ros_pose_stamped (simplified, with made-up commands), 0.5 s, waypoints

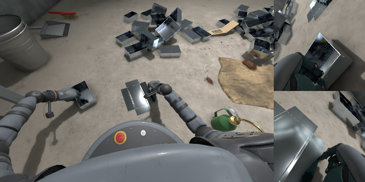R 450 -181 13, 3 -7 -100, 98 19 1, 66, tips 15 -11 123, 15 95 126, 6 44 75, -10 40 66, -21 39 60. L 471 338 35, 24 9 -97, -35 94 0, 0, tips 16 -39 123, 23 -52 125, 5 -51 125, -12 -49 121, -28 -49 109. Head -10 60. Camera 117 -11 644, 49 -9 -87, -17 -98 0
right_pose: {position: {x: 0.4499, y: -0.1810, z: 0.0131}, orientation: {x: 0.636, y: 0.771, z: -0.019, w: 0.033}}
right_gripper: {position: 0.0655}
right_thumb: {thumb_x: 0.0152, thumb_y: -0.0113, thumb_z: 0.1233}
right_index: {index_x: 0.0153, index_y: 0.0949, index_z: 0.1261}
right_middle: {middle_x: 0.0062, middle_y: 0.0437, middle_z: 0.0746}
right_ring: {ring_x: -0.0098, ring_y: 0.0403, ring_z: 0.0656}
right_little: {little_x: -0.0215, little_y: 0.0389, little_z: 0.0600}
left_pose: {position: {x: 0.4711, y: 0.3378, z: 0.0355}, orientation: {x: -0.174, y: 0.976, z: 0.024, w: 0.128}}
left_gripper: {position: 0.0000}
left_thumb: {thumb_x: 0.0161, thumb_y: -0.0388, thumb_z: 0.1234}
left_index: {index_x: 0.0230, index_y: -0.0518, index_z: 0.1248}
left_middle: {middle_x: 0.0051, middle_y: -0.0507, middle_z: 0.1248}
left_ring: {ring_x: -0.0116, ring_y: -0.0494, ring_z: 0.1212}
left_little: {little_x: -0.0275, little_y: -0.0491, little_z: 0.1092}
head: {pan: -0.174, tilt: 1.047}

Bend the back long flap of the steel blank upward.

right_pose: {position: {x: 0.4454, y: -0.1407, z: 0.0099}, orientation: {x: 0.629, y: 0.777, z: -0.017, w: 0.015}}
right_gripper: {position: 0.0643}
right_thumb: {thumb_x: 0.0158, thumb_y: -0.0111, thumb_z: 0.1228}
right_index: {index_x: 0.0181, index_y: 0.0927, index_z: 0.1270}
right_middle: {middle_x: 0.0069, middle_y: 0.0437, middle_z: 0.0742}
right_ring: {ring_x: -0.0098, ring_y: 0.0404, ring_z: 0.0655}
right_little: {little_x: -0.0213, little_y: 0.0389, little_z: 0.0601}
left_pose: {position: {x: 0.4701, y: 0.3376, z: 0.0334}, orientation: {x: -0.173, y: 0.976, z: 0.024, w: 0.128}}
left_thumb: {thumb_x: 0.0162, thumb_y: -0.0650, thumb_z: 0.1107}
left_index: {index_x: 0.0192, index_y: -0.0348, index_z: 0.1160}
left_middle: {middle_x: 0.0046, middle_y: -0.0435, middle_z: 0.1208}
left_ring: {ring_x: -0.0117, ring_y: -0.0464, ring_z: 0.1201}
left_little: {little_x: -0.0276, little_y: -0.0487, little_z: 0.1092}
